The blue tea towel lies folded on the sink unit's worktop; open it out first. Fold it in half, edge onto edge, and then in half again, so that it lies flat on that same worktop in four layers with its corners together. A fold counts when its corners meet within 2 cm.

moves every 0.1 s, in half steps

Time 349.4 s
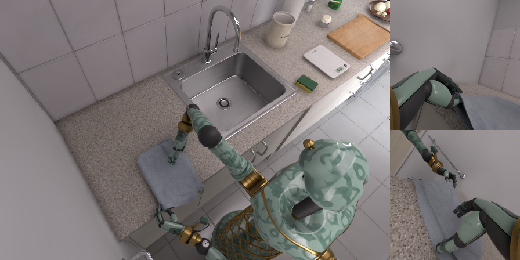C559 R493734358486595473455470416070t513498604i518581605m503581606e521672347 L480732304459527587588538529000t513467604i517454605m503456605e563729241

hold
hold
hold
hold
Rt500499501 L502500499t500501500i500498500m500498500
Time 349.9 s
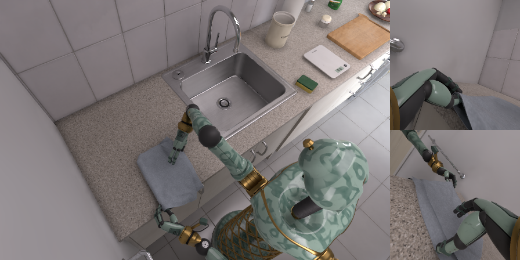C559 R493734358486595473455470416070t513498604i518581605m503581606e521672347 L480732304460526588588536530000t513467604i517454605m503456605e563729241

L500502497t500505501i500494501m500494501
L502504496t500510500i500490500m500489500
R503504500 L502504496t500511500i500490500m500488500
L500504497m500492500
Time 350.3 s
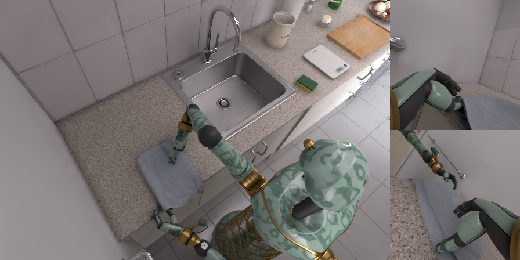C559 R493733358486595474455470416070t512498605i518581605m503581606e521672347 L479733303460526588588537530019t513476604i517445605m503445605e564730242

L502504496
R502502499t501499499 L511506489
L520504477498498501500
L533502467493498511500
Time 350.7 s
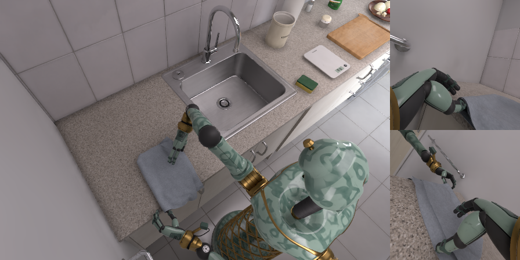C559 R492734358486595473455470416070t513498604i518581605m503581606e521672347 L482735299459526587587538530024t513479604i517442605m503443605e565731238

L540500464489496521500
R504502499 L540500476485496527500
L536500495484496528500
L534502501484496528500e528544506
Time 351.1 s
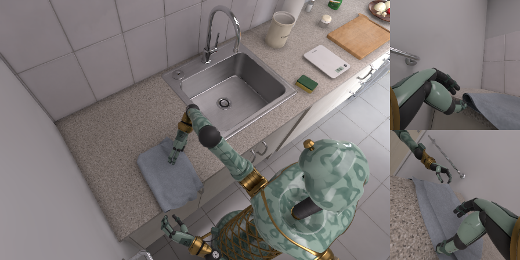C559 R493734358486595473455470416071t513498604i518581605m503581606e521672347 L489735295451527583577558527024t513479604i517442605m503443605e571738232

L534502501485496527500e531548514
Rt500500501 L534502501485496527500e533550520
L532502503485494527500
L532502503485494527500
